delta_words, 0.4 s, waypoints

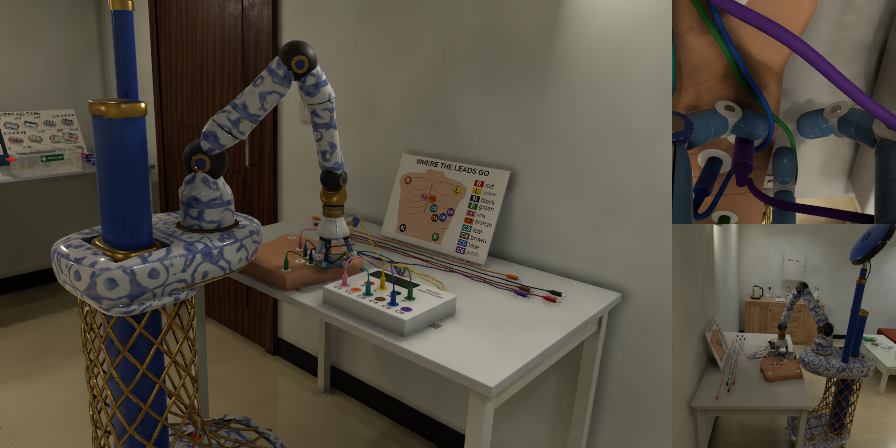R 5 568 1537, 1 100 -1, 25 -2 -97, 24, tips 0 -20 132, 17 9 133, -17 10 133. Base. Camera 614, 1 28 96, 100 -3 0

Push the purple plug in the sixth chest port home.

R right 2 near 9 tipaway 0 open 1t500501501i501502500m500500499 B500500500
